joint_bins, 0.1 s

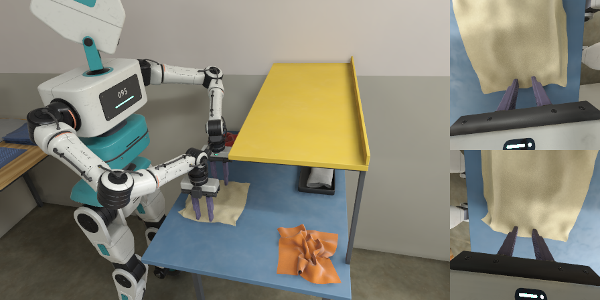R joints 68 18 -95 91 68 -79 -20, 417 -41 14, 0 -1 -100, 99 11 0, 39. L joints 72 42 -103 107 70 -71 -14, 394 176 14, 0 0 -100, -99 -11 0, 36. Torso joints 409. Base. Camera 887 -815 841, -36 77 -52, 92 37 -9

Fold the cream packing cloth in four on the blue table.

127 128 128 126 128 129 127 78 127 127 128 126 128 129 127 72 128 128 128 128
